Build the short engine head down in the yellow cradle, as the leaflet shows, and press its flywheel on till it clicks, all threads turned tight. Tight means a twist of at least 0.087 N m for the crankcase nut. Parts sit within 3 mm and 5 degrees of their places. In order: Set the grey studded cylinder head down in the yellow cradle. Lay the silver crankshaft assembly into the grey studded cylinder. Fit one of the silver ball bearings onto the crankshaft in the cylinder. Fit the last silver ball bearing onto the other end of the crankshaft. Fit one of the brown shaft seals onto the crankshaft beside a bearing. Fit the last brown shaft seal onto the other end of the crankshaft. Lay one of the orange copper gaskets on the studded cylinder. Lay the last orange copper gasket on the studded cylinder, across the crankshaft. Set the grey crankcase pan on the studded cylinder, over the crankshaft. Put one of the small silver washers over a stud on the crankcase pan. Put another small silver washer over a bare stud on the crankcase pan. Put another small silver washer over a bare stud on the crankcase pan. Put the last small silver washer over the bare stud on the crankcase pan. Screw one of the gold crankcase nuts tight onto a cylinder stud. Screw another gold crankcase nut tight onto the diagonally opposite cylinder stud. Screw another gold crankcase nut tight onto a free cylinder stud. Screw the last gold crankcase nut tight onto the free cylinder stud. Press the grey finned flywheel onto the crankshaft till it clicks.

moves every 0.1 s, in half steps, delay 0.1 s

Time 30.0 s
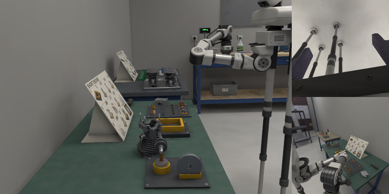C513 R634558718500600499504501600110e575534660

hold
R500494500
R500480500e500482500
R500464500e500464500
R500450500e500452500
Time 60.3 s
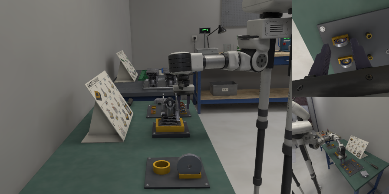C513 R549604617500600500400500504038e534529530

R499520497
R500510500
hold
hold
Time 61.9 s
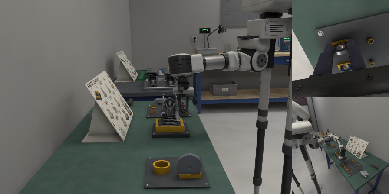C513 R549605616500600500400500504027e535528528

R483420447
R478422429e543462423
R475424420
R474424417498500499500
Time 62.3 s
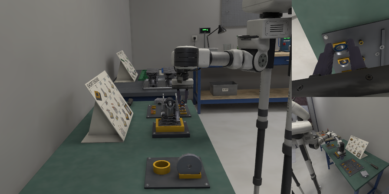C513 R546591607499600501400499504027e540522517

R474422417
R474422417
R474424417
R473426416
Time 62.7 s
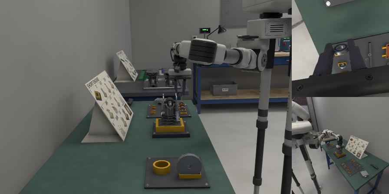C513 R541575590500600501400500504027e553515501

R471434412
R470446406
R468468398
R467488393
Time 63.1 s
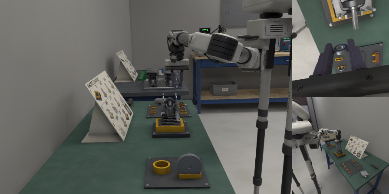C513 R535562573500600501400500504027e568512488

R465500389
R465506391e568506464
R471526408e560496473
R477550428
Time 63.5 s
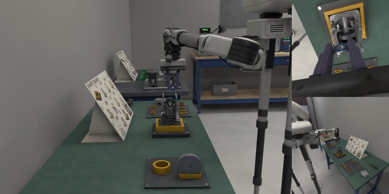C513 R528561551500600501400500504027e582516479

R487568459
R494572484
R499558497
R500540500
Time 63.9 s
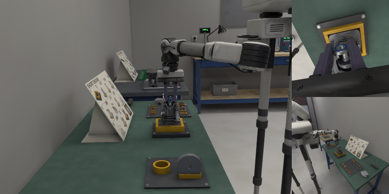C513 R525572541500600501400500504027e588520476

R500520500
hold
hold
hold
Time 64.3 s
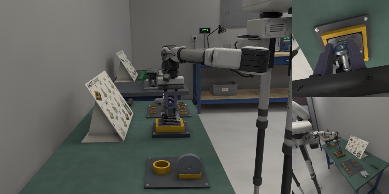C513 R525578541500600501400500504027e588522476

R500498507498500499500
R498498513
R498500518
R499500519
R501500520
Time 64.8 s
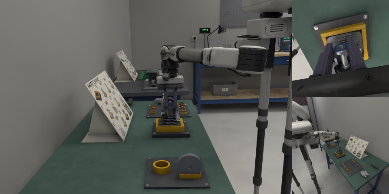C513 R525578543500600500400500503027e586522476

R500500517
R499500512
hold
hold
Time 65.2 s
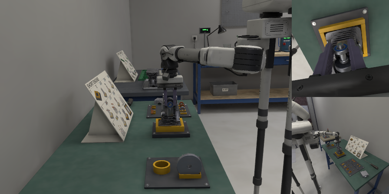C513 R525578546500600500400500504027e583521478

hold
R500498500499500502510
R500498500499500502507
hold
hold
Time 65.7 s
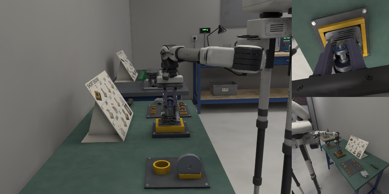C513 R525578546500600499400500504028e583521478

hold
hold
R501500496
R501500491
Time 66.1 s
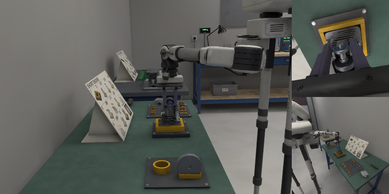C513 R525578546500600499400500504034e583521477

R501498488
R499498487
R498498489
hold
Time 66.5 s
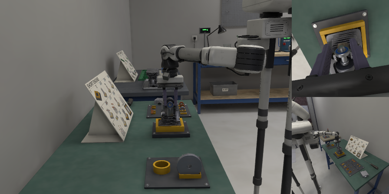C513 R525577544500600499400500504034e585521477

R501500498501502498500
R500500500501502498481
R500500500500500500500
hold
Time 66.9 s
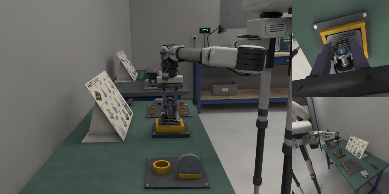C513 R525577543500600500400500504032e585521477

hold
hold
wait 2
R500500510
R501500520
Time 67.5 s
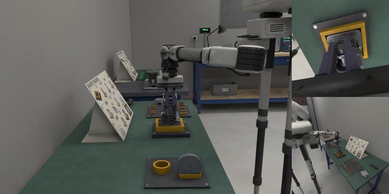C513 R525577543500600500400500504015e585521477

R501500527
R502500526
R500500517
hold
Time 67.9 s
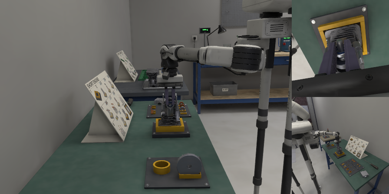C513 R525577548500600499400500504015e582521478

hold
hold
R500494493
R500482486
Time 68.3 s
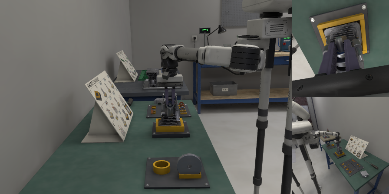C513 R525577549500600499400500504015e581521478

R499454487
R503432499500500500527
R513438538
R523460576
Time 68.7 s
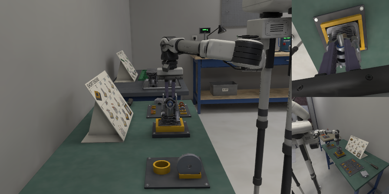C513 R525567548500600500400500504015e583517478

R529484602
R531496606
R533506607
R531514606
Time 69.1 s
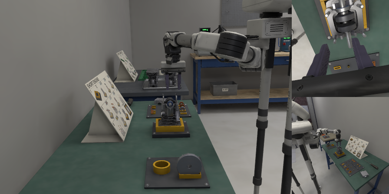C513 R531564567500600499400500504042e572511485

R529530602
R527542599
R529550595
R529552595
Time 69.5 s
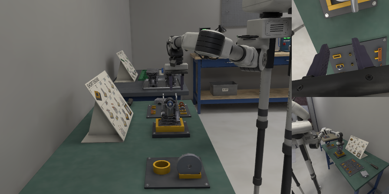C513 R538572590500600499400500504042e553509502

R529552595
R528552594
R528552594
R528552594e446532596
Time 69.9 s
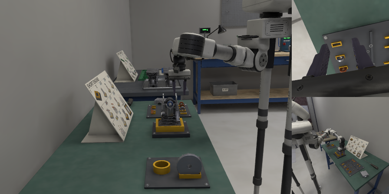C513 R543581607500600499400500504042e543510516

R528552594503500499500e454536599
R529554592
R523556579
R519558561
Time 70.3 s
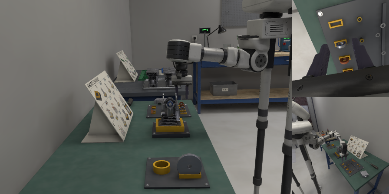C513 R548592626501600499400501504042e533517536

R511550534
R504536512
R499518502
hold
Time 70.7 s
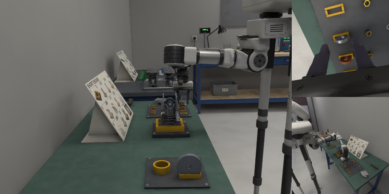C513 R550601632500600499400501504042e530522546

hold
hold
R499506502500500500496
R497514505
R495524507502500501500
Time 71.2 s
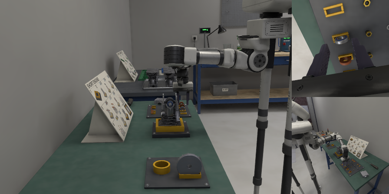C513 R550602632500600500400500504042e530523546

R497528505
R498526503
R501518503
R500510500
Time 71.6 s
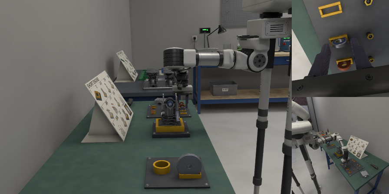C513 R549608633500600500400500504038e530526548

hold
hold
R500500500500500500462
hold
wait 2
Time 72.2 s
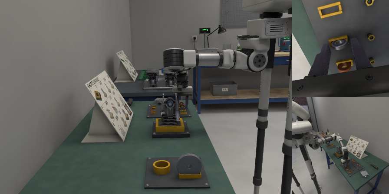C513 R549608633500600500400500504038e530526548

hold
hold
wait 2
R499486502
R498472499
